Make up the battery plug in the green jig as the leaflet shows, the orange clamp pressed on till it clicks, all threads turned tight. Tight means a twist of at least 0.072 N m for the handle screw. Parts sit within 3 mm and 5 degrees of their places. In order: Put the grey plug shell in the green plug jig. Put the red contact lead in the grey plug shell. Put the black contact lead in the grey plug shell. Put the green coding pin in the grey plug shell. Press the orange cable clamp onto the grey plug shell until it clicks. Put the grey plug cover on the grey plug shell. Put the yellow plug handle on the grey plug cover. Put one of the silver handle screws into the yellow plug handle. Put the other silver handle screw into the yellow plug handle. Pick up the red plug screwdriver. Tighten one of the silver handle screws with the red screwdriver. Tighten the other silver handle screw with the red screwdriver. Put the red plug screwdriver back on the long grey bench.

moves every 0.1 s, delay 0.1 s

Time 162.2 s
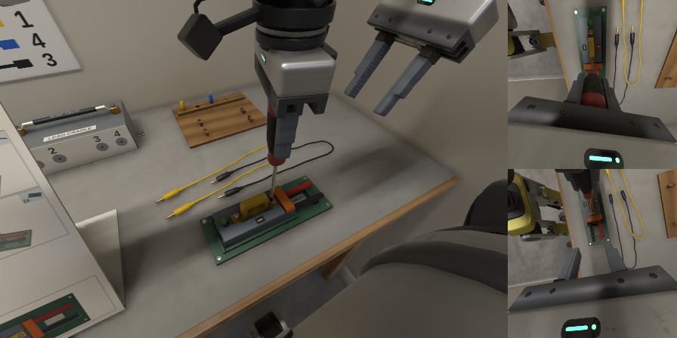C547 R538541320458588479455500589045e611533297 L508550307500600500493500600029e444503274 E470547

L500503500500559500500
L500503499500559500500e498499499
L500503500500560500500
L500503500500560500500
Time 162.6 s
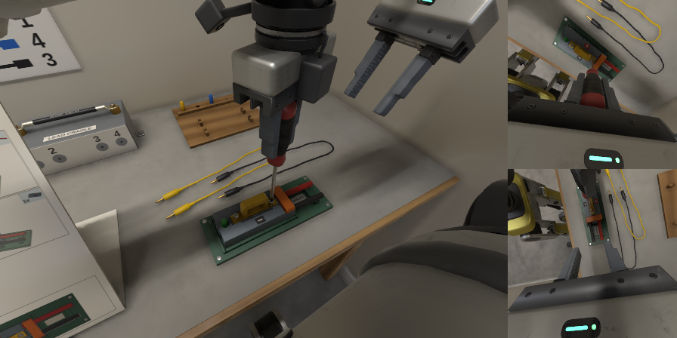C547 R538541320458588479455500589045e611533297 L508550307500600500573500569029e444505275 E470547

L500503500500559500500e499498499
L499503500500557499500
L500500500500485500500e501504502
hold
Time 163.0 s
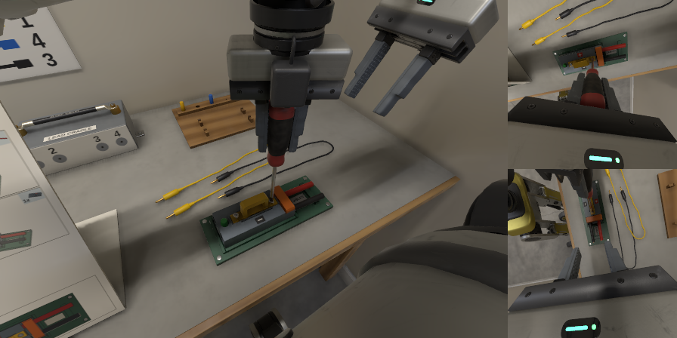C547 R538541320458588479455500589045e611533297 L507550307500600500600500501029e443505275 E470547

hold
hold
hold
L500501500499518499500e499494498
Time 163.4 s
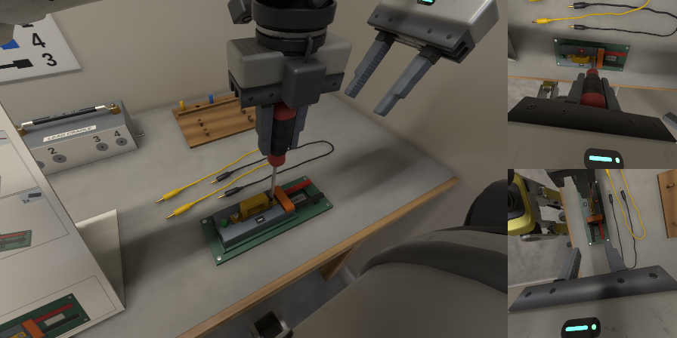C547 R538541319458588479455500589045e611533297 L508550307500600500594500533029e444506275 E470547

L499502500499535499500
L499502500500534500500
L500502500500526500500
L500502500500516500500
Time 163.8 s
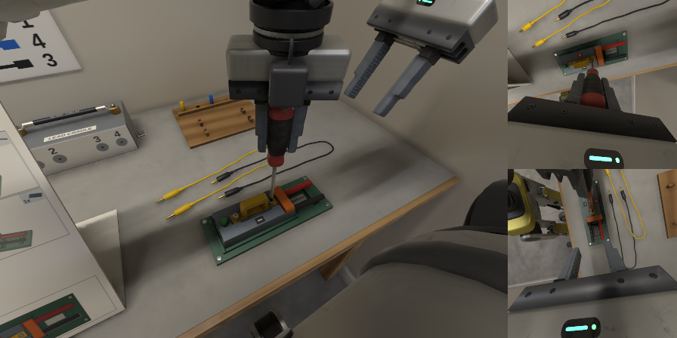C547 R538542320458588479455500589045e611533297 L507550307500600500600500493029e443506275 E470547

hold
hold
L500501500500497500500
L500500500500493500500
